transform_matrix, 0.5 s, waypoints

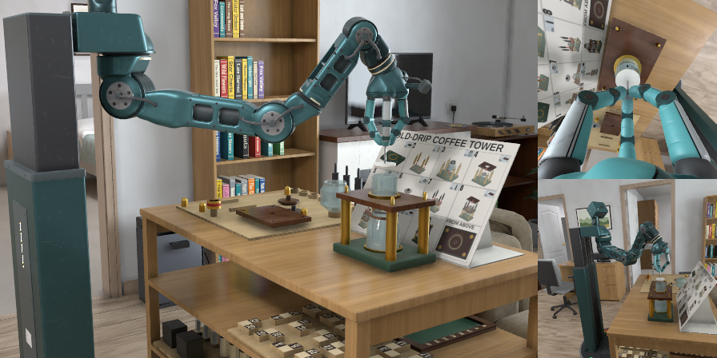R 539 -362 1097, 0 0 -100, -97 23 0, 6, tips 0 -10 152, 10 6 152, -10 6 152. Base. Camera -503 -1444 1273, 55 82 -18, 83 -56 -1
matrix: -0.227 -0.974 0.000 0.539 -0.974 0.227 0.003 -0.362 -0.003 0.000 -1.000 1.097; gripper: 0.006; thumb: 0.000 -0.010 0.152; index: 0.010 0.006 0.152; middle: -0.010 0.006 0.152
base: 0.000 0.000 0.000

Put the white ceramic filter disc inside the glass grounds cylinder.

matrix: -0.223 -0.975 0.000 0.540 -0.975 0.223 0.001 -0.362 -0.001 0.000 -1.000 1.079; gripper: 0.000; thumb: 0.000 0.004 0.144; index: -0.008 -0.005 0.139; middle: 0.008 -0.005 0.140
